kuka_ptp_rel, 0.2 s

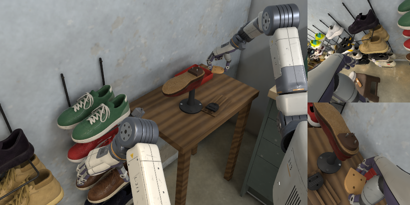R joints -13 138 -78 82 51 55 79, 265 -739 191, 0 1 -100, 99 -16 0, 53, tips 15 13 124, 24 81 125, 6 81 125, -10 42 56, -22 41 51. L joints 92 14 -68 84 55 -97 61, 624 4 268, 0 0 -100, -100 0 0, 96, tips 15 12 123, 21 -106 124, 4 -106 125, -13 -107 122, -28 -104 102. Torso joints 597. Base. Camera 424 472 917, 10 -78 -62, -99 -13 -1

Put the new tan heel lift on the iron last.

R: PTP_REL {A1 0.08, A2 -0.20, A3 1.09, A4 -5.65, A5 -4.25, A6 7.71, A7 -0.26}
R: GRIP(38.2)
L: PTP_REL {A1 0.05, A2 0.02, A3 0.02, A4 0.18, A5 0.01, A6 -0.12, A7 0.11}
